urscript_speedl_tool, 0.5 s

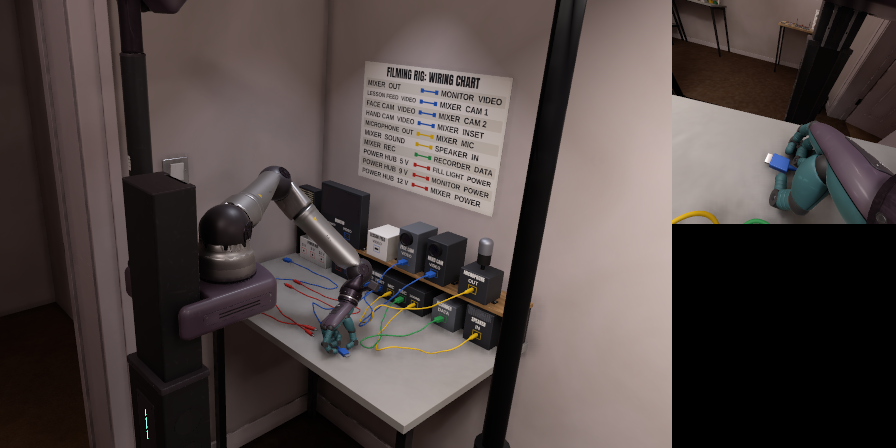R 59 857 1324, 23 91 -34, -83 0 -55, 18, tips 17 24 106, 17 70 108, 6 44 74, -10 40 66, -22 39 60. Base. Camera 858, 2 34 94, 100 -5 0

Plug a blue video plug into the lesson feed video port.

speedl(in_tool([-0.002, 0.001, 0.004, 0.00, 0.00, 0.00]), a=5)
rq_move(209)
set_thumb([0.001, 0.004, 0.000])
set_index([0.001, -0.005, 0.000])
set_middle([0.000, 0.000, 0.000])
set_ring([0.000, 0.000, 0.000])
set_little([0.000, 0.000, 0.000])
set_base([0.000, 0.000, 0.000])
